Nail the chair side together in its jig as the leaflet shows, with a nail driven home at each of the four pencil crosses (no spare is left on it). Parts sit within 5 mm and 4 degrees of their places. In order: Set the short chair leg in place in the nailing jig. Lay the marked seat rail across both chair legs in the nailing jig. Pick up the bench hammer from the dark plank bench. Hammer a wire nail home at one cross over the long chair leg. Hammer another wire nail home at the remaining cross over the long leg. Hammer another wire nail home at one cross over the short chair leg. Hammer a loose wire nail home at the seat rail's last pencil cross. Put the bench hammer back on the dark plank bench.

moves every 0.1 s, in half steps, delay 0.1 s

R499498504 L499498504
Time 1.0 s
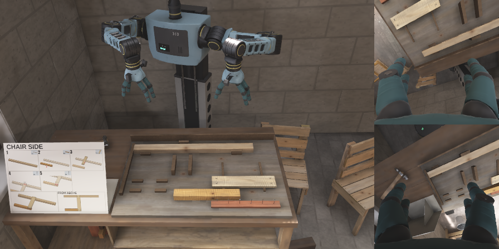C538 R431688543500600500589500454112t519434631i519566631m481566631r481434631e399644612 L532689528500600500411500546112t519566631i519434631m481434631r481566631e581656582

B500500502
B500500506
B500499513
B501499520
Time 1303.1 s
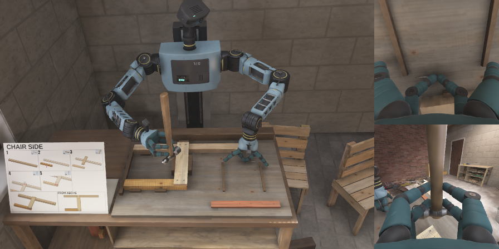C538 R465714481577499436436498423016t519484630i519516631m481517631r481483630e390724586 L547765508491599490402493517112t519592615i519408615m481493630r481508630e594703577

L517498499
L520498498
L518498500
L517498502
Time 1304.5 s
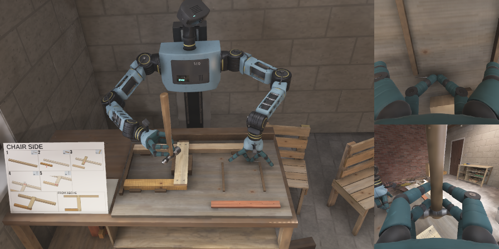C538 R464714481577499436436498423016t519484630i519516631m481517631r481483630e390724586 L552765507491599489402493516112t519592615i519408615m481493630r481508630e597703579

L511498502
L516498500
L518498500
L518498500
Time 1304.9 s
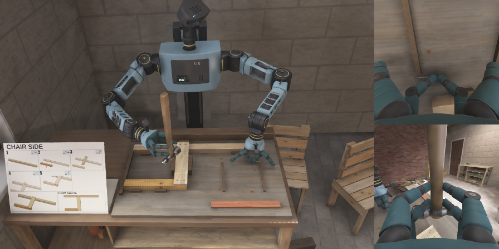C538 R464714481577499436436498423016t519484630i519516631m481517631r481483630e390724586 L554765507491599489401493515112t519592615i519408615m481493630r481508630e597703580

L520498501
L518498500
L517498502
L510498501
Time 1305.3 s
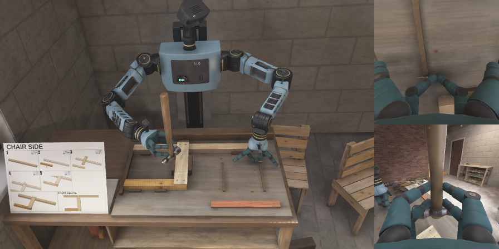C538 R465714481577499436436498423016t519484630i519516631m481517631r481483630e390724586 L558765507491599489401493515112t519592615i519408615m481493630r481508630e598703581

hold
hold
L500498503
hold
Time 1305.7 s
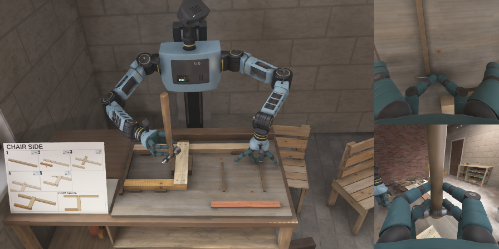C538 R464714481577499436436498423016t519484630i519516631m481517631r481483630e390724586 L559765507491599489401493515112t519592615i519408615m481493630r481508630e598703581

hold
L500498503497500500500
L499498504492500501500
L498498509485502503500
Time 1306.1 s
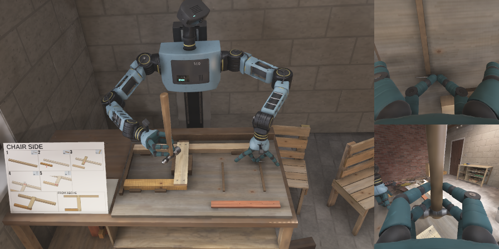C538 R464714481577499436436498423016t519484630i519516631m481517631r481483630e390724586 L559765507491599488401493515112t519592615i519408615m481493630r481508630e598703581

L498496511479502503500
L498496511478502505500m500501500
L501496508483502504500
L506498505490502502500m500501501
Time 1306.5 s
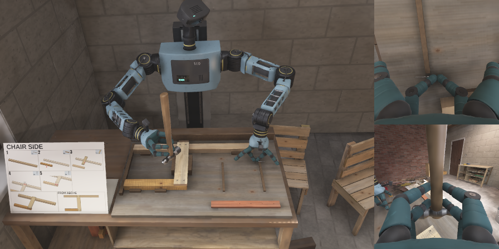C538 R465714481577499436436498423016t519484630i519516631m481517631r481483630e390724586 L558765508489597477402493517112t519592615i519408615m481493630r481508630e603703586

L513498500
L518500500
L520500498
L521500500m500498500
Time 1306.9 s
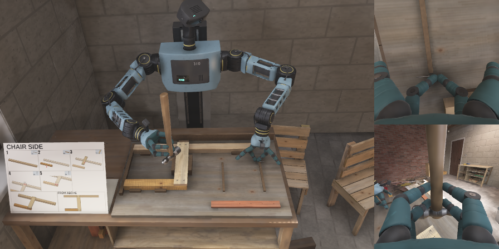C538 R464714481577499436436498423016t519484630i519516631m481517631r481483630e390724586 L561764508488596474402493518112t519592615i519408615m481495630r481508631e604703588

L520500501m500497500
L518500500m500496500
L518500500m500496501
L517498499m500496501
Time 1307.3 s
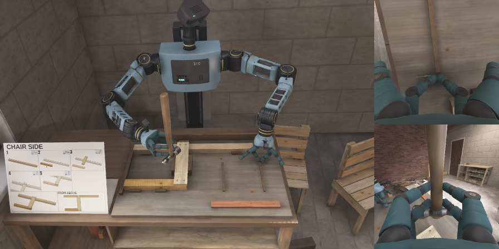C538 R465714481577499436436498423016t519484630i519516631m481517631r481483630e390724586 L564765507488596474402493518112t519592615i519408615m481493630r481508631e605703589

hold
L506500502m500498502
Lm500500502
L500500503m500501502
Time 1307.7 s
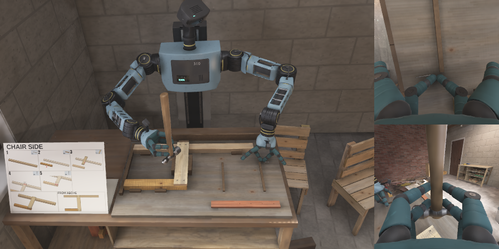C538 R465714481577499436436498423016t519484630i519516631m481517631r481483630e390724586 L566764507488596474402493518112t519592615i519408615m481492630r481507630e606703590

Lm500502501
Lm500503500
L502502501m500503499
L503502503m500503498
L506502502m500502497
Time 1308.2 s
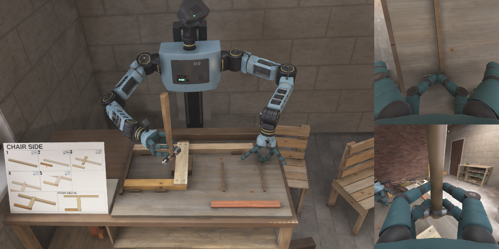C538 R465714481577499436436498423016t519484630i519516631m481517631r481483630e390724586 L566764507489596474402493518112t519592615i519408615m481494631r481508631e606703590

L507500501m500500498
L509498502m500499498
L507498501m500499500r500496499
Lm500500501r500498499
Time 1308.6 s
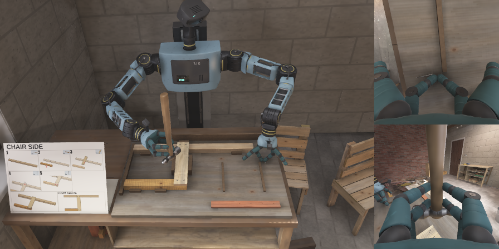C538 R464714481577499436436498423016t519484630i519516631m481517631r481483630e390724586 L568765507488596474402493518112t519592615i519408615m481494629r481508631e606703590

L502498501
hold
Lm500501501
Lm500501501
Lm500502501
L500500500503496500500
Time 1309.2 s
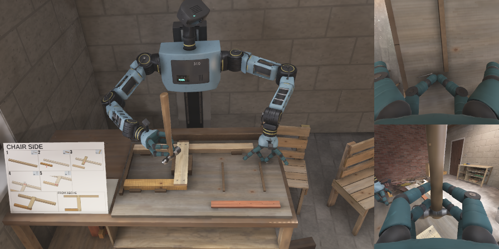C538 R465714481577499436436498423016t519484630i519516631m481517631r481483630e390724586 L568764506488596474402493518112t519592615i519408615m481494630r481508630e606703591

L498502499508492499500m500501499
L498502496514488499500
L498502493514486499500m500499498
L499502492514486499500m500499498e476494469
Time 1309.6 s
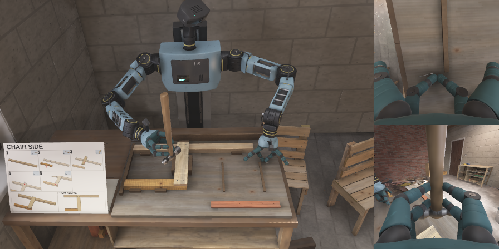C538 R465714481577499436436498423016t519484630i519516631m481517631r481483630e390724586 L568765506490597478401492514112t519592615i519408615m481494630r481508630e604703588

L501500493514486499500
L501500493515484497500
L500498494515486497500m500501501
L498498496514488499500r500499500
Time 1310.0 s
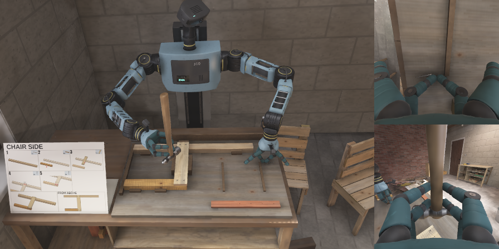C538 R465714481577499436436498423016t519484630i519516631m481517631r481483630e390724586 L569765504492599487400492504112t519592615i519408615m481493629r481507630e601702583

L501498498511490499500
L507498501
L509498502503496500500
L513498503
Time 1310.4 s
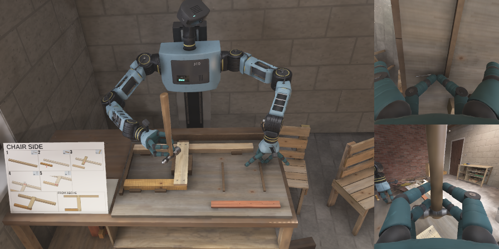C538 R464714481577499436436498423016t519484630i519516631m481517631r481483630e390724586 L569765504493600494400493496112t519592615i519408615m481493630r481508630e597702580

L515500505
L515500505
L515498505
L512498505
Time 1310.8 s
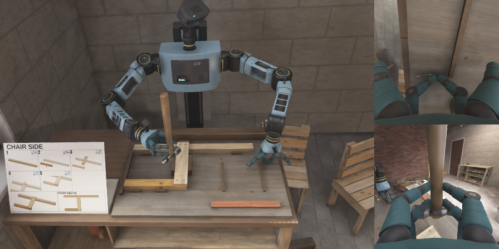C538 R465714481577499436436498423016t519484630i519516631m481517631r481483630e390724586 L572765504493600494400493496112t519592615i519408615m481493630r481508630e598702581

L510498503
L507498504
hold
hold
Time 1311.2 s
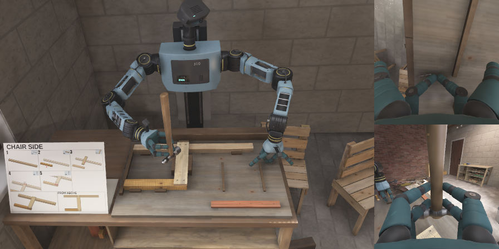C538 R465714481577499436436498423016t519484630i519516631m481517631r481483630e390724586 L574765504493600494400493496112t519592615i519408615m481493630r481508630e598702581

hold
L497498503
L496498502
L497498500500492500500
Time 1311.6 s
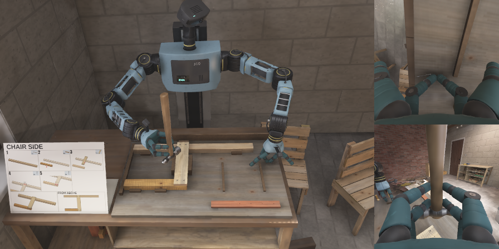C538 R465714481577499436436498423016t519484630i519516631m481517631r481483630e390724586 L574765504493600494400493496112t519592615i519408615m481493630r481508630e598702581

L498498499500484500500
L501498498500478500500
L503498497500476500500
L503498497503476500500
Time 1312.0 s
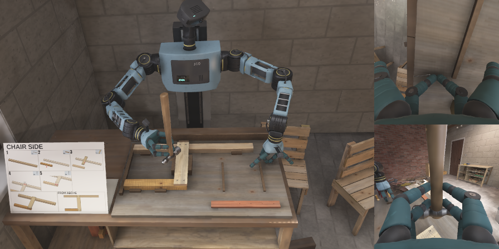C538 R465714481577499436436498423016t519484630i519516631m481517631r481483630e390724586 L574765503493600494401493488112t519592615i519408615m481493630r481508630e598702581

L503498497503476500500
L503498497500474500500
L505498497500474500500
L504498498500476500500
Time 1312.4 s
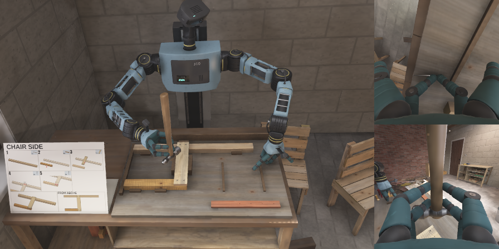C538 R465714481577499436436498423016t519484630i519516631m481517631r481483630e390724586 L574766502494600494404493473112t519592615i519408615m481493630r481508630e597702580

L504498498500480500500
L504498501500486500500
L506498502
L508498507
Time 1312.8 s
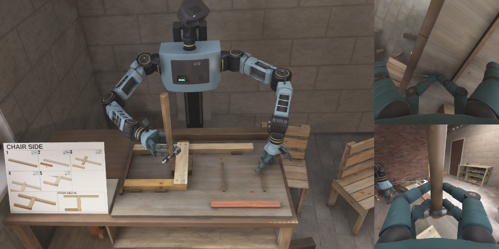C538 R465714481577499436436498423016t519484630i519516631m481517631r481483630e390724586 L575766502495600494409493460112t519592615i519408615m481493630r481508630e597702579

L508498507
L508498507
L508498507
L508498507
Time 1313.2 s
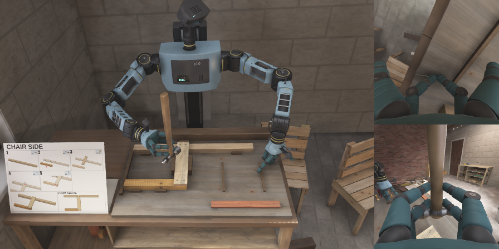C538 R465714481577499436436498423016t519484630i519516631m481517631r481483630e390724586 L577766502495600494409493460112t519592615i519408615m481493630r481508630e598702580

L506498508
hold
hold
hold
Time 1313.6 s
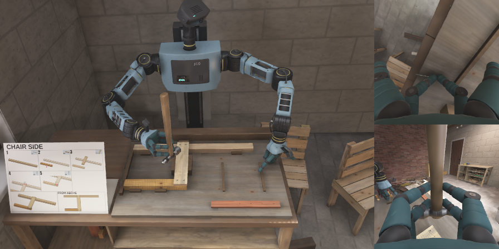C538 R465714481577499436436498423016t519484630i519516631m481517631r481483630e390724586 L578766503495600494409493460112t519592615i519408615m481493630r481508630e598702581

hold
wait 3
L497498503
L496498502
L495498503500496500500
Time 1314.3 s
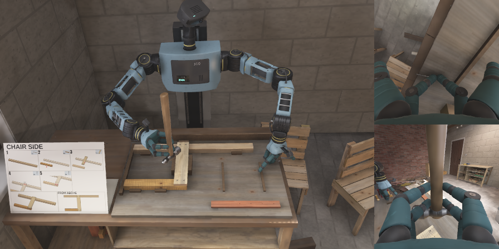C538 R465714481577499436436498423016t519484630i519516631m481517631r481483630e390724586 L578766503495600494409493460112t519592615i519408615m481493630r481508630e598702581

L498498506500492500500
L499498507500492500500
L502498507500494500500
Rt499524488i501462476m501463477r501537477 L505498507
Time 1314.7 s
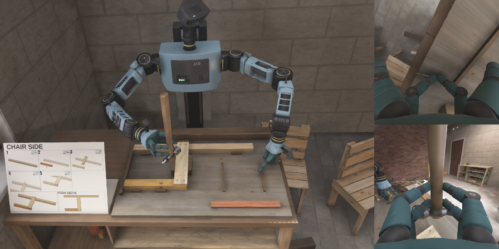C538 R465714481577499436436498423016t519484630i519516631m481517631r481483630e390724586 L577766503495600494410493457112t519592615i519408615m481493630r481508630e599702581

L506498505
L506498505
L505498507
L505498507
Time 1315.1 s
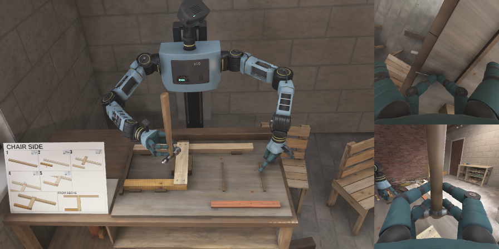C538 R465714481577499436436498423016t518484630i519516631m481517631r481483630e390724586 L578766504495600494411493455112t519592615i519408615m481493630r481508630e599702582

L505498507
hold
hold
hold
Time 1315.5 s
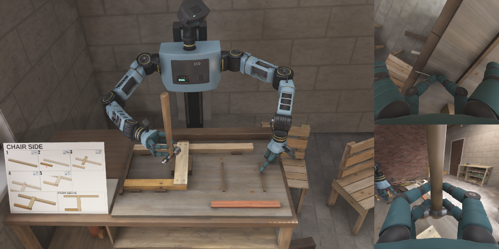C538 R465714481577499436436498423016t518484630i519516631m481517631r481483630e390724586 L579766504495600494411493455112t519592615i519408615m481493630r481508630e600702582

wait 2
L500498503
L502498504
hold
L503498505
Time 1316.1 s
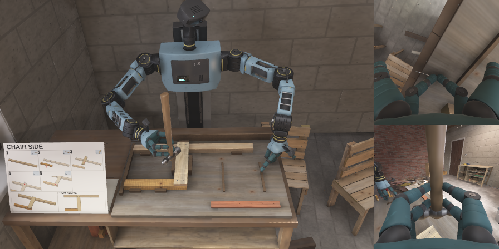C538 R465714481577499436436498423016t518484630i519516631m481517631r481483630e390724586 L580766504495600494411493456112t519592615i519408615m481493630r481508630e600702583

hold
hold
L502498504
hold
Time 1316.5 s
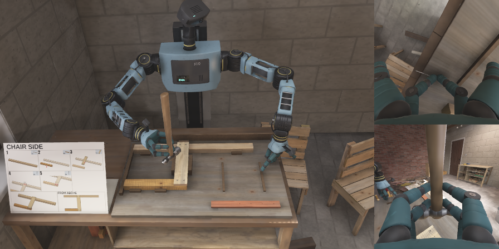C538 R465714481577499436436498423016t518484630i519516631m481517631r481483630e390724586 L580766505495600494411493456112t519592615i519408615m481493630r481508630e600702583

hold
hold
hold
hold
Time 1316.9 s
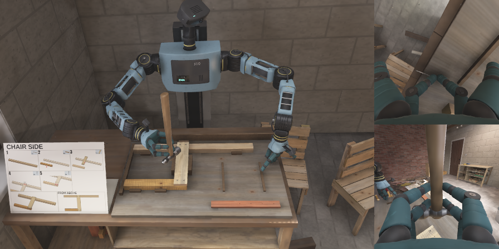C538 R465714481577499436436498423016t518484630i519516631m481517631r481483630e390724586 L580766505495600494411493456112t519592615i519408615m481493630r481508630e600702583

hold
hold
L500498503
hold
hold
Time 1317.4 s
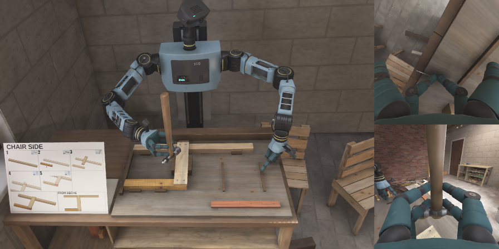C538 R465714481577499436436498423016t518484630i519516631m481517631r481483630e390724586 L580766505495600494411493456112t519592615i519408615m481493630r481508630e600702583

L500498503
hold
hold
hold
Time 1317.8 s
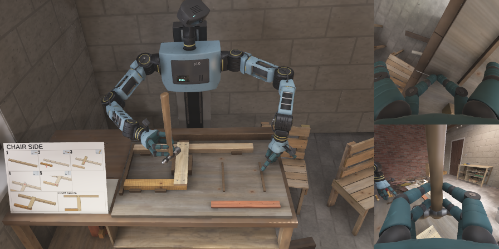C538 R465714481577499436436498423016t518484630i519516631m481517631r481483630e390724586 L580766505495600494411493456112t519592615i519408615m481493630r481508630e600702583

hold
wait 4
L497498503
hold
L495498503
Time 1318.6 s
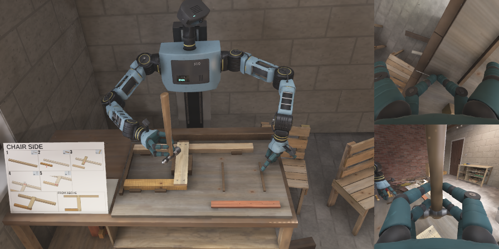C538 R465714481577499436436498423016t518484630i519516631m481517631r481483630e390724586 L580766505495600494411493455112t519592615i519408615m481493630r481508630e600702583

L495498503
L495496503
L496494502
L496490502
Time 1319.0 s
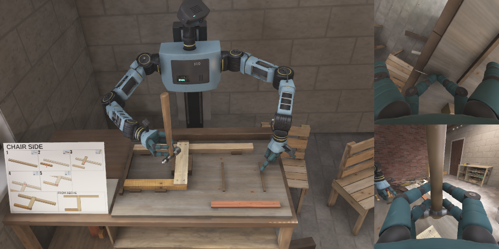C538 R465714481577499436436498423016t518484630i519516631m481517631r481483630e390724586 L580765505495600494411493456112t519592615i519408615m481493630r481508630e600702583

L496488502
L496486505
L497486503
L497488503
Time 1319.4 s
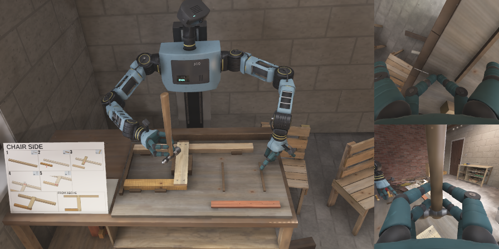C538 R465714481577499436436498423016t518484630i519516631m481517631r481483630e390724586 L579763505495600494411493456112t519592615i519408615m481493630r481508630e600701583

L497492503
hold
hold
hold
L497494503498512499500
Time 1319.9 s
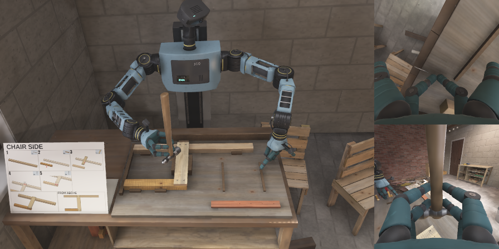C538 R465714481577499436436498423016t518484630i519516631m481517631r481483630e390724586 L579763505495600494411493456112t519592615i519408615m481493630r481508630e600701583

L497492503500528497500
L495490503500542497500
L493488502501552496500
L493488502501556496500
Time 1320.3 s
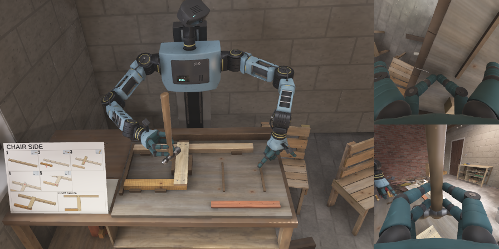C538 R465714481577499436436498423016t518484630i519516631m481517631r481483630e390724586 L578762505496600495404494472112t519592615i519408615m481493630r481508630e600701582

L495488503501560496500
L496490505501562496500
L498490506501562496500
L499492507502564494500
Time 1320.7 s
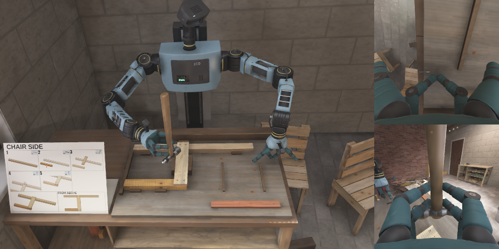C538 R465714481577499436436498423016t518484630i519516631m481517631r481483630e390724586 L578760505497600497400497504112t519592615i519408615m481493630r481508630e599701581

L501492508502564494500
L501494508504564495500e492490491
L502496510504564495500
L508498509504564495500
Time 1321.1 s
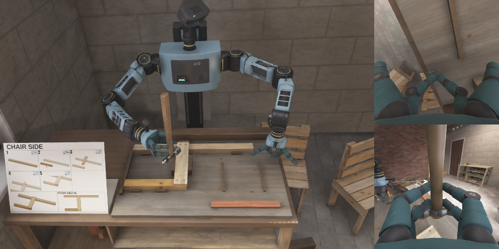C538 R465714481577499436436498423016t518484630i519516631m481517631r481483630e390724586 L578759506499600499410499543112t519592615i519408615m481493630r481508630e598700581

L511502512504564495500
L514502512504564495500
L514504512502564494500
L514504512502564494500
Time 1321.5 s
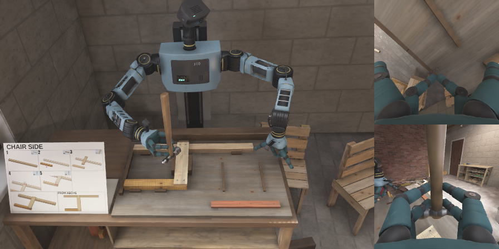C538 R465714481577499436436498423016t518484630i519516631m481517631r481483630e390724586 L580759508502600502437500578112t519592615i519408615m481493630r481508630e599699581

Rt501524488i499463476m499463476r499537477 L514504512504562495500
L509508511504556495500
L508512509501550496500
L505514510501544496500
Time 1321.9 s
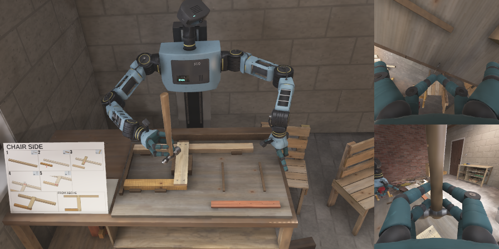C538 R465714481577499436436498423016t519484630i519516631m481517631r481483630e390724586 L582761509506600502466500594112t519592615i519408615m481493630r481508630e600699582

L503514508500542497500
L501514508501536498500
L502512507501530498500
L500508506500520500500
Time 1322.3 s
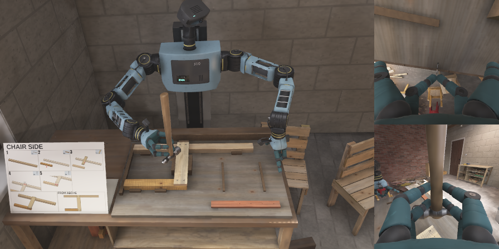C538 R465714481577499436436498423016t519484630i519516631m481517631r481483630e390724586 L583764510508600501492500600112t519592615i519408615m481493630r481508630e601700583

hold
hold
hold
Lm500493501r500506501
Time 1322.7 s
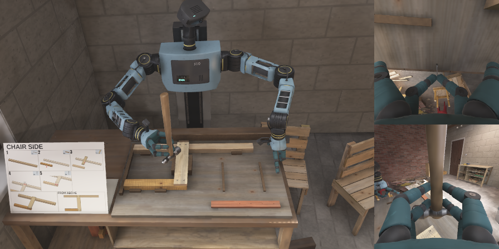C538 R465714481577499436436498423016t519484630i519516631m481517631r481483630e390724586 L583765510508600500501500600112t519592615i519408615m481493630r481508630e601701584

hold
hold
Lr500503500
hold
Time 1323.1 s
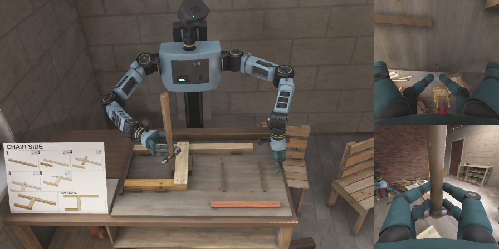C538 R465714481577499436436498423016t519484630i519516631m481517631r481483630e390724586 L583765510508600500501500600112t519592615i519408615m481487631r481513631e601701584

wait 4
L502500504
L502504504
L502506504498502499500
L500506503
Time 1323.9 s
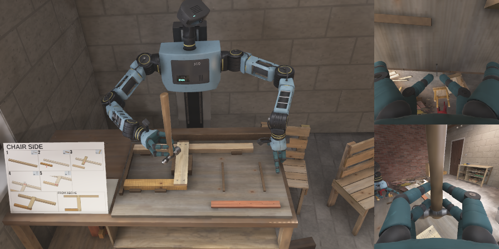C538 R465714481577499436436498423016t519484630i519516631m481517631r481483630e390724586 L583765510508600500501500600112t519592615i519408615m481486631r481514631e601701584

L500506503
L500506503
L500504503
L499504502500500500500
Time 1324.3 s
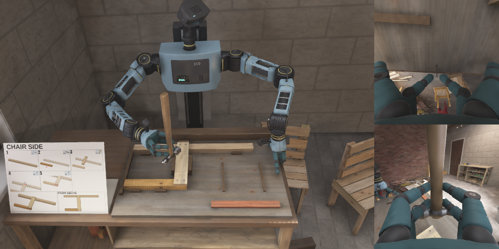C538 R465714481577499436436498423016t519484630i519516631m481517631r481483630e390724586 L584767510509600499502500600112t519592615i519408615m481486631r481514631e601701584

L497504503
hold
L497502503
hold
